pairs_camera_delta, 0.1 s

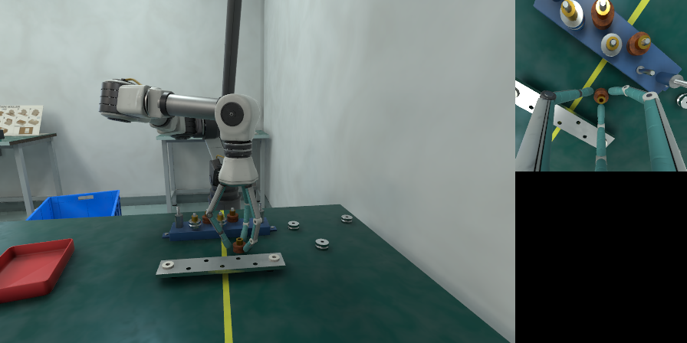R -42 163 641, 0 97 24, 97 -5 22, 35, tips 0 -24 199, 20 12 200, -20 12 200. Base. Camera 329, 0 -97 -24

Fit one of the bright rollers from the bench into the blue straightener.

position x=+3 y=-38 z=-7 rotation rx=+0.1 ry=-2.0 rz=-0.5 grip=+3 thumb thumb_x=+0 thumb_y=-1 thumb_z=+0 index index_x=+2 index_y=+1 index_z=+0 middle middle_x=-2 middle_y=+1 middle_z=-1 | base forward=+0 left=+0 turn_left=+0.0
